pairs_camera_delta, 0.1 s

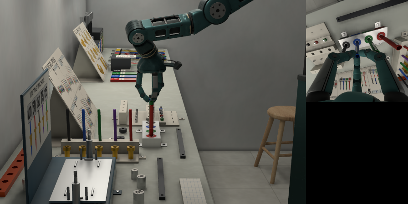R -6 -13 1748, -1 97 25, -69 18 -70, 8, tips 0 -12 152, 12 7 152, -10 6 152. Base. Camera 564, 1 -97 -25

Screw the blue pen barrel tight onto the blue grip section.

position x=+0 y=+0 z=-1 rotation rx=-0.1 ry=-0.1 rz=+0.0 grip=-8 thumb thumb_x=+0 thumb_y=+2 thumb_z=-1 index index_x=-3 index_y=-2 index_z=-2 middle middle_x=+3 middle_y=-2 middle_z=-2 | base forward=+0 left=+0 turn_left=+0.0
